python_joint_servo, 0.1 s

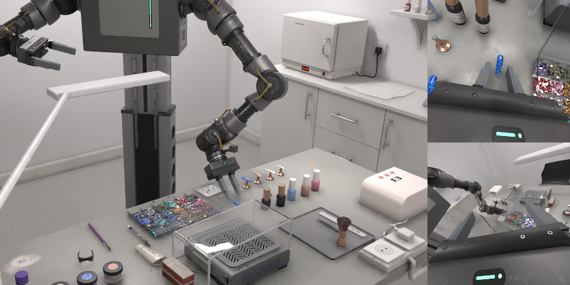R joints 44 45 -30 118 -56 24 -104, 458 -111 480, -1 98 -21, 99 -2 -17, 110. L joints 27 47 -104 99 55 -78 -92, 379 412 26, 49 48 -73, 70 -71 0, 34. Torso joints 885. Camera 1917 519 846, -92 -11 -38, -13 99 3
right.servo_j([0.777, 0.789, -0.525, 2.065, -0.976, 0.412, -1.810])
right.gripper.move(0.110)
left.servo_j([0.473, 0.821, -1.810, 1.732, 0.952, -1.357, -1.603])
left.gripper.move(0.034)
torso.move(0.885)

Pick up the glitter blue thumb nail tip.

left.servo_j([0.458, 0.813, -1.785, 1.715, 0.932, -1.353, -1.591])
